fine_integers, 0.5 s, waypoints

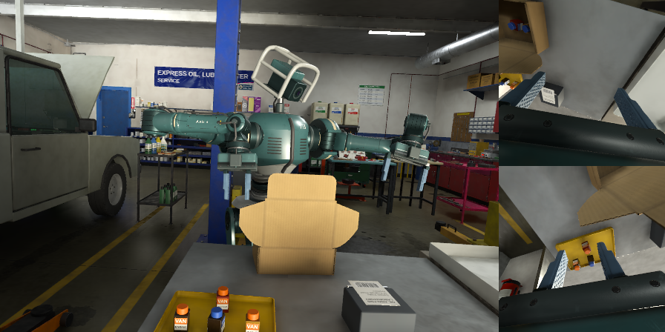R 423 -319 1044, 27 -8 -96, 48 88 6, 48. L 493 227 1087, 14 -31 -94, 42 88 -23, 110. Base. Camera 1301 -643 1243, -92 38 -12, 37 93 5
42253,-31914,104439,7174,27619,-150,4802,49269,22689,108746,5987,28493,-4126,11000,0,0,0

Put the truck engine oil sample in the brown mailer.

57704,-39921,94994,7363,26179,-1377,4802,49294,22681,108773,5987,28495,-4130,11000,-9,12,0
